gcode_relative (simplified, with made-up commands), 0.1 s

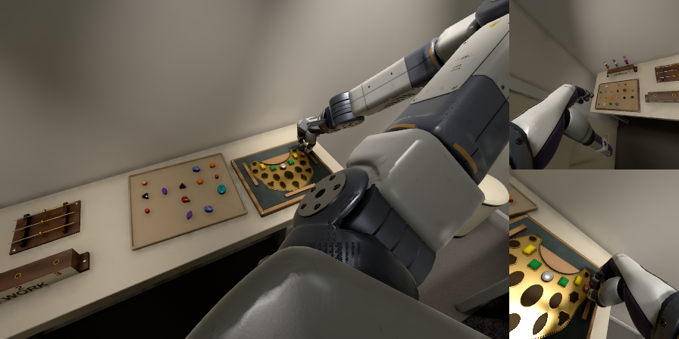R 260 -655 52, 0 0 -100, 83 -56 0, 0, tips 15 36 124, 16 56 126, 7 44 74, -10 40 66, -21 39 60. L 568 261 378, 0 0 -100, -100 0 0, 96, tips 15 12 123, 21 -106 124, 4 -106 125, -13 -107 122, -28 -104 102. Head -59 46. Camera 91 -69 566, 36 -60 -72, -86 -51 0

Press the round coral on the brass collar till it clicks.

T1 M100 (thumb) 0.0 1.0 0.0
T1 M100 (index) -0.3 -0.9 0.0
